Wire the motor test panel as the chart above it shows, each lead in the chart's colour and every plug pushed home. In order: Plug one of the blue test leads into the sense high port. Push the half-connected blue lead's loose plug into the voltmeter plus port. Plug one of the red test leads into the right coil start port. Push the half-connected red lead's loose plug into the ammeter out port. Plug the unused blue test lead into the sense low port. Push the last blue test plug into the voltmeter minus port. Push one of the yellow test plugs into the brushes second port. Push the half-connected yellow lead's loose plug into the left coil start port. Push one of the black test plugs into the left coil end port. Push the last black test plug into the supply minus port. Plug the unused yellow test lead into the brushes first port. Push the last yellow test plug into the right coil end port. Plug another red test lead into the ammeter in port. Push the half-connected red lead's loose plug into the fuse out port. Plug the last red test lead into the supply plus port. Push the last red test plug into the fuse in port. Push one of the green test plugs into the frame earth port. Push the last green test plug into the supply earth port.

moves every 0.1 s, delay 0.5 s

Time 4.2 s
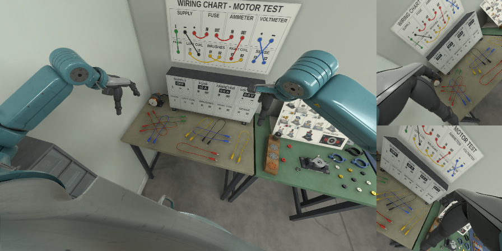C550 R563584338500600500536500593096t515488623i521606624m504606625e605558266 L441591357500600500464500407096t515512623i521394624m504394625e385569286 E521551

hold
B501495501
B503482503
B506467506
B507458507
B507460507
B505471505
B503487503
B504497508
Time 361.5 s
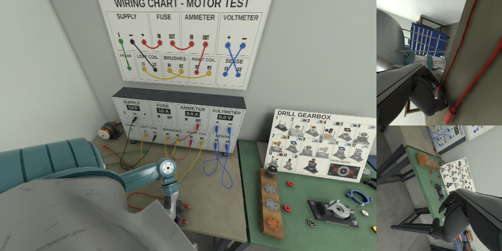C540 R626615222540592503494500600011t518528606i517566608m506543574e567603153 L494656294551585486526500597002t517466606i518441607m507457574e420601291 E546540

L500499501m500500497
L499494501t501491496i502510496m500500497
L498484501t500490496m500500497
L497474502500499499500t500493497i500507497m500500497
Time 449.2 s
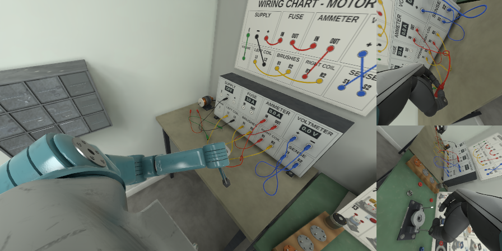C540 R626615222539592503494500600011t518528606i517566608m506543574e567603153 L526626346475591533420500441001t518465606i518442607m507455563e448599317 E546540

hold
L500500500500500500500
hold
B501504495
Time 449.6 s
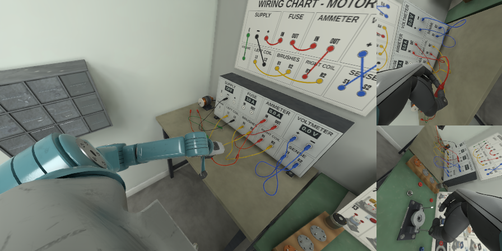C540 R626615222540592503494500600011t518528606i517566608m506543574e567603153 L523623347483591537408499460001t518465606i518442608m507455563e438592321 E546540

B505514484
B510527470
B516538456
B520547445
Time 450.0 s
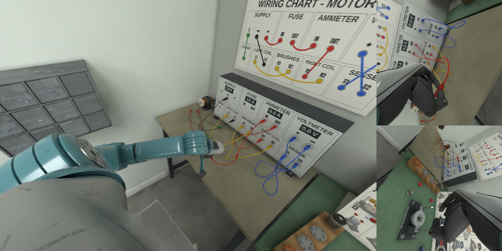C540 R626615222540592503494500600011t518528606i517566608m506543574e567603153 L523623347483591537408499460002t518465606i518442607m507455563e437592321 E546540

B522553438
B523555435
B523554437
B521549442
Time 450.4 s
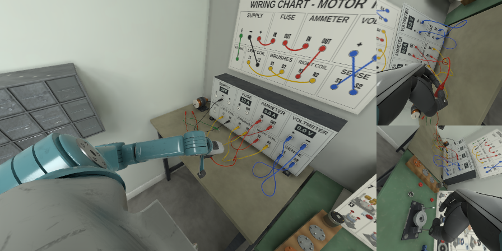C540 R626615222540592503494500600011t518528606i517566608m506543574e567603154 L523623348483591537408499460002t518465606i518442607m507455563e438592322 E546540

B517541451
B513531462
L501499498 B508519476
B503507491
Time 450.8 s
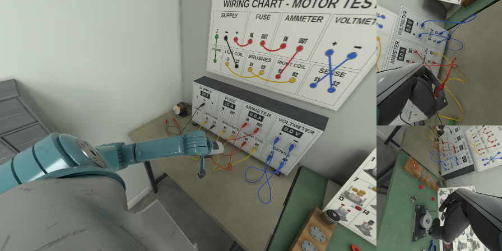C540 R626615222540592503494500600011t518528606i517566608m506543574e567603153 L523623347483591537408499460002t518465606i518442607m507455563e438592321 E546540

hold
hold
hold
hold
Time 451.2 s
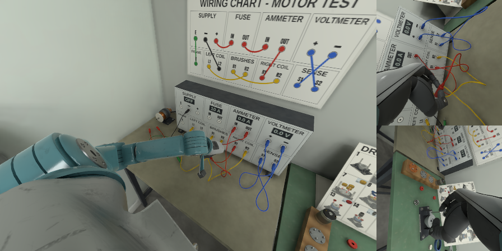C540 R626615221540592503494500600011t518528606i517566608m506543574e567603153 L523623347483591537408499460002t518465606i518442607m507455563e438592321 E546540

hold
hold
L494495499500503500500
L488490499500507500500
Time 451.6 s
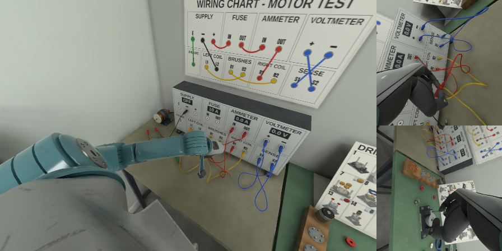C540 R626615222540592503494500600011t518528606i517566608m506543574e567603154 L523623347483591537408499460002t518465606i518442607m507455563e438592322 E546540

L481482504500513500500
L479476510500519500500
L486478517500525500500t499495499i501506497
L497483523499528500500t499494498i501507496
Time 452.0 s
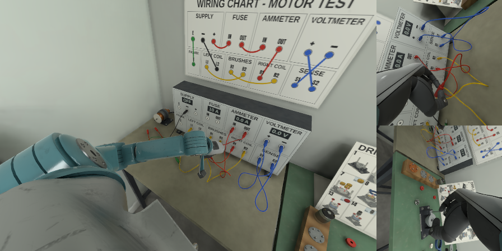C540 R626615222539592503494500600011t518528606i517566608m506543574e567603153 L522622347484591537408499462002t518465606i518442607m507455563e436591322 E546540

L508489528499528499500t500493497i502508495
L514494529499528499500t501492496i502509495
L516497529500529500500t501491496i502510494
L517498529500529500500t501490495
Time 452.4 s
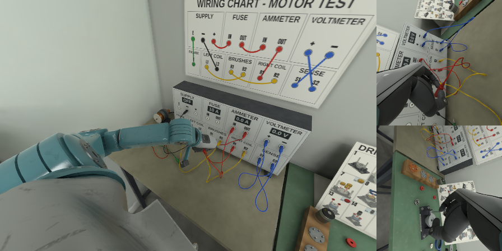C540 R626615222540592503494500600011t518528606i517566608m506543574e567603153 L515614351494591541401499487002t518465606i518442607m507455563e423576327 E546540

L518498527500525499500
L518499526500520499500
L517500524500512500500i502511494
L515501522501505500500
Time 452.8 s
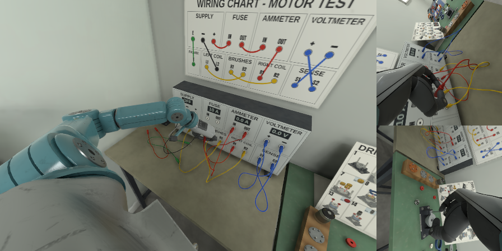C540 R626615222540592503494500600011t518528606i517566608m506543574e567603153 L520610363511591539404499528001t518465606i519443607m507455563e425568333 E546540

L511502517
L507501511
L504500505500500500500t500494497i501508495
L501500501t500497499i501505497
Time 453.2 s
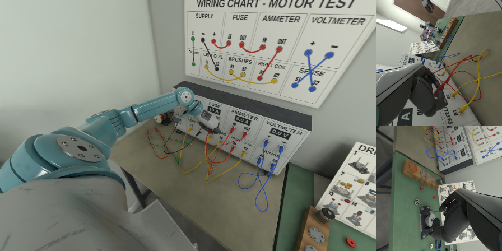C540 R626615222540592503494500600011t518528606i517566608m506543574e567603153 L528610374523591533416501555001t518465606i518443607m507455563e439572337 E546540

hold
Lt500496499
hold
hold
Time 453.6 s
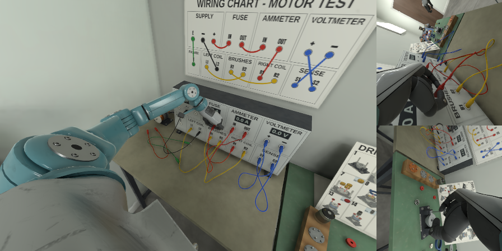C540 R626615222540592503494500600011t518528606i517566608m506543574e567603153 L532610380523591534417500556001t518465606i518443608m507455563e446573338 E546540

hold
hold
L500501501499500502500
L501501503496500504500
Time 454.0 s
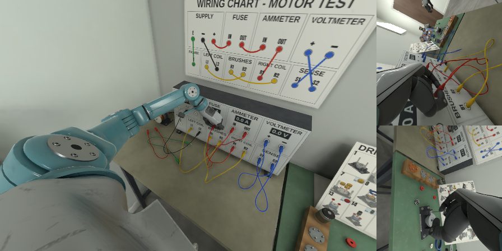C540 R626615222540592503494500600011t518528606i517566608m506543574e567603153 L532610380523591534417500556002t517466607i518443608m507455563e446573338 E546540

L502501503494500504500
L502502503494500504500
L502501503496500503500
L503500504
L504500504
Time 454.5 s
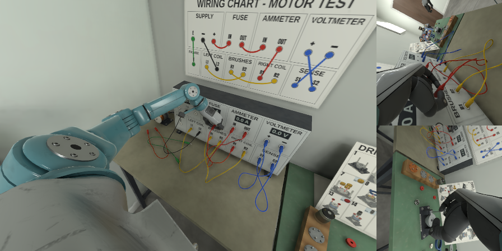C540 R626615222540592503494500600011t518528606i517566608m506543574e567603153 L532611380521593531417500556002t517466607i518443608m507455563e448572339 E546540

L503499505
L503499505
L503499504
L502499503t500494497i501506496
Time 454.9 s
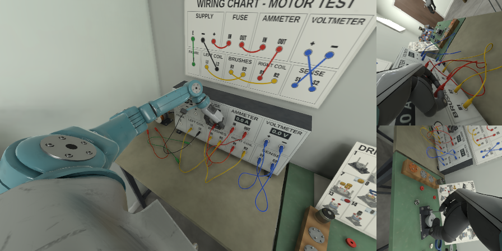C540 R626615222540592503494500600011t518528606i517566608m506543574e567603153 L533611381517595526417500556002t517466607i518443608m507455563e453571340 E546540

Lt500493497i501507496
Lt500492496i501508495
Lt500491496i502509495
L501499503500500500500t501484491i503515490m500500501
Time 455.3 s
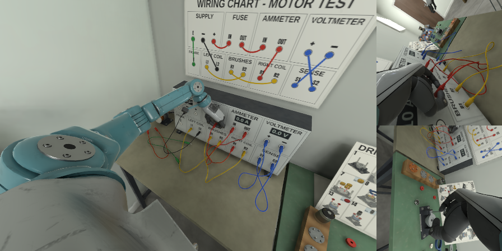C540 R626615222540592503494500600011t518528606i517566608m506543574e567603154 L534611383517595526417500556002t518466607i518443608m507455563e455571341 E546540

L502499505500501500500t503476484i505521483
L504499506500503500500t503474483i505523482
L505499508500503500500i505523481
L504499508500503500500m500500499
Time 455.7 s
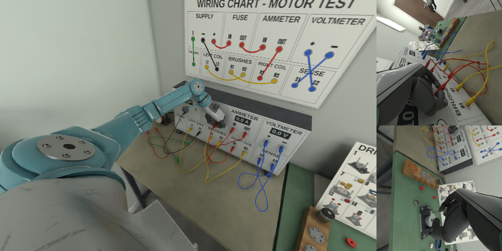C540 R626615222540592503494500600011t518528606i517566608m506543574e567603153 L534611383517595526417500556002t518466607i518443607m507455563e455571341 E546540

L504498509501502499500
L505498510501502499500
L505499510501502499500
L506498512501502499500t500476482i506524482
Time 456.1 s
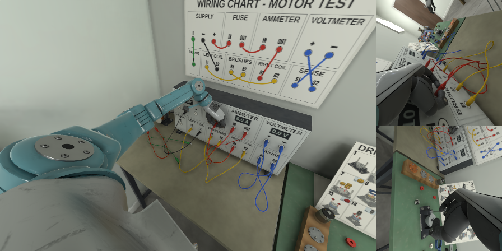C540 R626615222540592503494500600011t518528606i517566608m506543574e567603154 L535611384517596524419499559000t520464607i519443607m507455564e459570341 E546540

L507498514500502500500
L502502503499500500500
L501502502
hold
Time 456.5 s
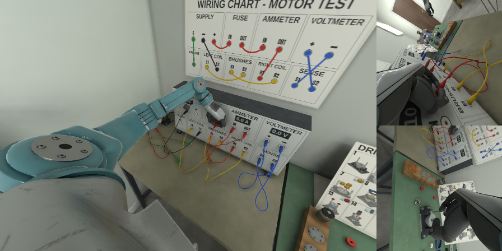C540 R626615222540592503494500600011t518528606i517566608m506543574e568603154 L536611386518595524422499562000t522463606i519443608m507455563e462569342 E546540

hold
hold
L502502502499500501500
L501501501500500500500
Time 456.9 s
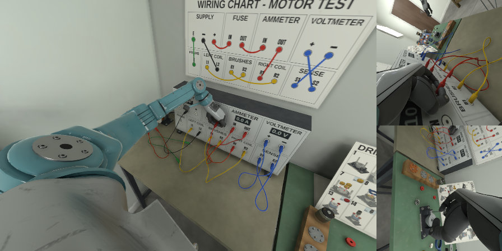C540 R626615222540592503494500600011t518528606i517566608m506543574e567603153 L535611385520595525422500563000t523462605i518442608m507455563e460570341 E546540

hold
hold
hold
L500500500
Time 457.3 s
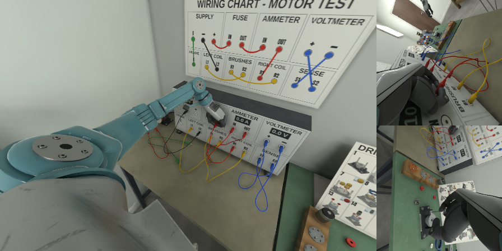C540 R626615222540592503494500600011t518528606i517566608m506543574e567603154 L535611385520595525422500563000t523462605i518442608m507455563e461570341 E546540

hold
hold
hold
hold
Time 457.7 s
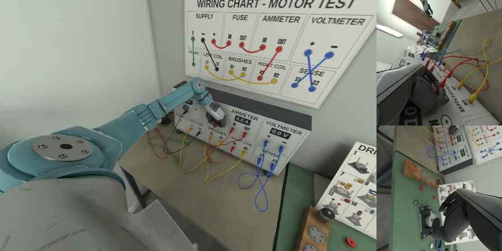C540 R626615222540592503494500600011t518528606i517566608m506543574e567603154 L535611385520595525422500563000t523462605i518442608m507455563e460570341 E546540

L501501501t499487493i503514492
L502501502499500501500t500500499i500501500
Lt500501500i500499500
Lt500501500i500499500
Lt500502500i500498500
Lt500502500
L501502501t497505500i499495499m500501504
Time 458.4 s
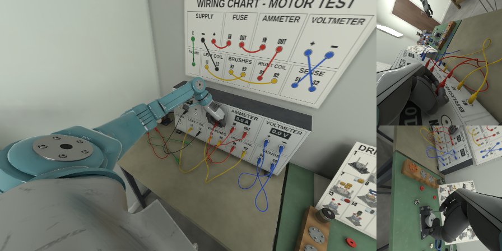C540 R626615222540592503494500600011t518528606i517566608m506543574e567603154 L535611385520595525422500563000t523463605i518442608m507455563e461570341 E546540

Lt495506501i500496499m500502507
Lt496503501i500498500m500501508
Lt497500501m500500506
Lm500499504
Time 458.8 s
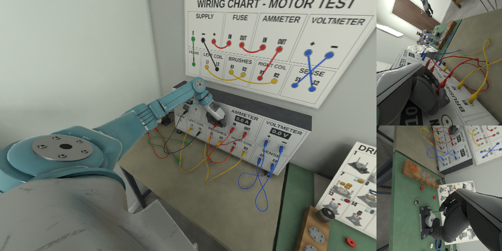C540 R626615222540592503494500600011t518528606i517566608m506543574e567603154 L536611386520595526422499562003t523465605i518440609m507455563e460570341 E546540

hold
Lm500500502
hold
L499502499499500501500
